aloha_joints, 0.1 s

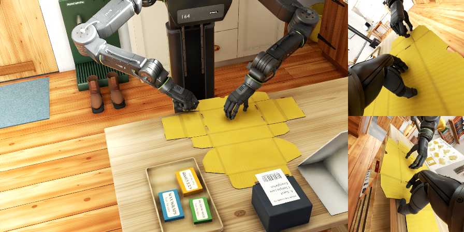R joints 55 60 -77 112 79 -37 -17, 465 -144 14, 7 12 -99, 47 87 14, 18, tips 12 17 92, 15 58 92, 5 37 63, -8 34 56, -18 33 50. L joints 65 32 -79 88 87 -52 -30, 521 25 14, 0 -1 -100, -20 98 -1, 54, tips 12 -5 104, 18 -72 105, 3 -71 105, -10 -73 102, -23 -74 92. Torso joints 671. Base. Camera 1597 -350 896, -78 11 -62, 19 98 -7
[1.137, 0.550, -1.387, 1.528, 1.515, -0.916, -0.526, 0.66, 0.012, -0.005, 0.104, 0.018, -0.072, 0.105, 0.003, -0.071, 0.105, -0.010, -0.073, 0.102, -0.023, -0.074, 0.092, 0.966, 1.046, -1.341, 1.953, 1.384, -0.640, -0.289, 0.22, 0.012, 0.017, 0.092, 0.015, 0.058, 0.092, 0.005, 0.037, 0.063, -0.008, 0.034, 0.056, -0.018, 0.033, 0.050, 0.671, 0.000, 0.000, 0.000]

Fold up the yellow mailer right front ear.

[1.129, 0.545, -1.392, 1.513, 1.516, -0.914, -0.536, 0.66, 0.013, -0.010, 0.105, 0.018, -0.074, 0.106, 0.003, -0.075, 0.107, -0.010, -0.072, 0.102, -0.023, -0.074, 0.092, 0.995, 1.034, -1.325, 1.982, 1.366, -0.678, -0.228, 0.04, 0.015, 0.022, 0.090, 0.014, 0.058, 0.091, 0.005, 0.037, 0.063, -0.008, 0.034, 0.056, -0.017, 0.033, 0.050, 0.671, 0.000, 0.000, 0.000]
